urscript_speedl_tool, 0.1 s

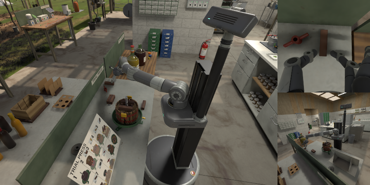R -279 964 1487, -47 88 7, 16 1 99, 42, tips 0 -33 176, 30 124 157, 0 32 178, -30 124 157. Base. Camera 1790, 1 61 79, 100 -1 0

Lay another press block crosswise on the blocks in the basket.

speedl(in_tool([-0.006, -0.005, 0.077, 0.00, 0.00, 0.00]), a=5)
rq_move(180)
set_thumb([0.000, 0.000, 0.000])
set_index([0.000, 0.000, 0.000])
set_middle([0.000, 0.000, 0.000])
set_ring([0.000, 0.000, 0.000])
set_base([0.000, 0.000, 0.00])
